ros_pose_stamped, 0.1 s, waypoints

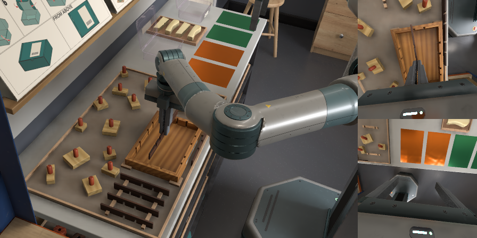R 481 -202 261, 0 0 -100, 0 -100 0, 128. L 602 349 83, 1 0 -100, -100 -5 -1, 4. Base. Camera 251 1202 953, 25 -70 -66, -91 -40 8
right_pose: {position: {x: 0.4814, y: -0.2017, z: 0.2612}, orientation: {x: 1.000, y: 0.000, z: -0.001, w: 0.000}}
right_gripper: {position: 0.1280}
left_pose: {position: {x: 0.6022, y: 0.3490, z: 0.0832}, orientation: {x: -0.726, y: 0.687, z: -0.003, w: 0.002}}
left_gripper: {position: 0.0041}
base: {forward: 0.0000, left: 0.0000, turn_left: 0.000}

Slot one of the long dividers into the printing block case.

right_pose: {position: {x: 0.4821, y: -0.2024, z: 0.2609}, orientation: {x: 1.000, y: 0.000, z: -0.001, w: 0.000}}
left_pose: {position: {x: 0.5962, y: 0.3538, z: 0.0709}, orientation: {x: -0.727, y: 0.687, z: -0.002, w: 0.002}}
left_gripper: {position: 0.0000}
base: {forward: 0.0000, left: 0.0001, turn_left: -0.001}
